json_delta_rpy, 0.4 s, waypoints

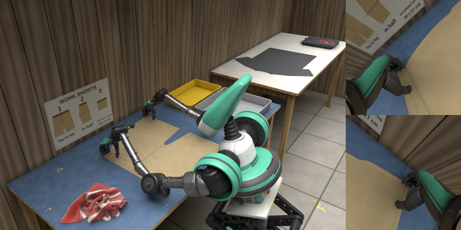R 799 -321 25, 1 0 -100, 99 -14 1, 57, tips 15 11 124, 21 83 126, 4 83 125, -12 84 122, -28 85 109. L 752 107 26, 0 0 -100, -99 14 0, 57, tips 15 -11 124, 21 -83 125, 4 -83 125, -12 -83 122, -27 -85 109. Base. Camera -245 1096 1035, 45 -74 -50, -86 -51 -3

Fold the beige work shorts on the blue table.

{"right": {"position": {"x": 0.3, "y": 0.8, "z": -8.2}, "thumb": {"thumb_x": 0.1, "thumb_y": -0.3, "thumb_z": 0.0}, "index": {"index_x": 0.0, "index_y": 0.2, "index_z": 0.0}, "middle": {"middle_x": 0.0, "middle_y": 0.2, "middle_z": 0.0}, "ring": {"ring_x": -0.1, "ring_y": 0.2, "ring_z": 0.0}}, "left": {"position": {"x": 1.0, "y": -0.1, "z": -7.9}, "thumb": {"thumb_x": 0.3, "thumb_y": -0.7, "thumb_z": -0.1}, "middle": {"middle_x": 0.0, "middle_y": 0.1, "middle_z": 0.3}, "ring": {"ring_x": -0.1, "ring_y": -0.1, "ring_z": 0.0}}, "base": {"forward": -0.3, "left": 0.0, "turn_left": 0.0}}
